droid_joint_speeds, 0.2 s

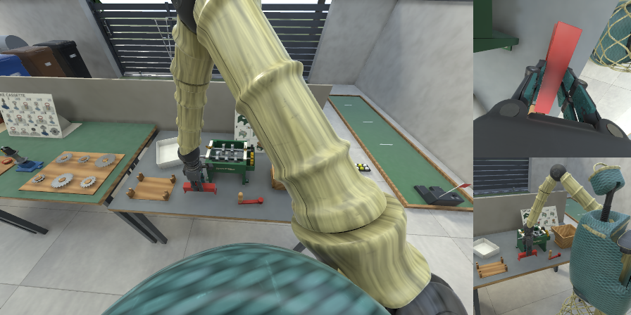R joints 131 -12 18 113 -18 -19 150, 620 6 121, -1 0 -100, -93 37 1, 31. Torso joints 701. Base. Head -19 46. Camera 127 -26 791, 66 -23 -72, -32 -95 0

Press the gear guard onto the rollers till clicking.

[0.20, 0.04, 0.05, 0.06, 0.14, -0.12, 0.05, 1.00, 0.001, 0.000, 0.000, 0.00, 0.00, 0.00]
